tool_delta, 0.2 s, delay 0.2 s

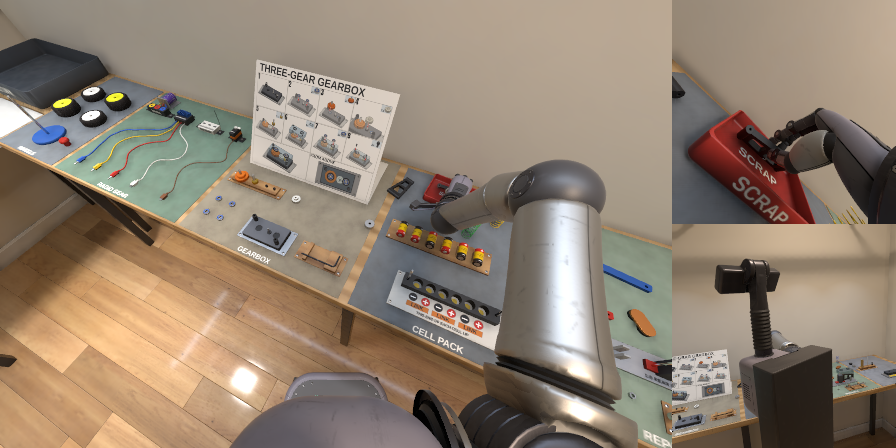R 345 580 516, 33 78 53, 42 -62 66, 3, tips 13 30 104, 22 44 106, 6 46 105, -9 36 47. Base. Head 0 56. Camera 619, 0 83 56, 100 0 0

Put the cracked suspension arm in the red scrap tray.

R500493495500500500507t499496501i499504500m500504500r500500500 B500500500 E500499
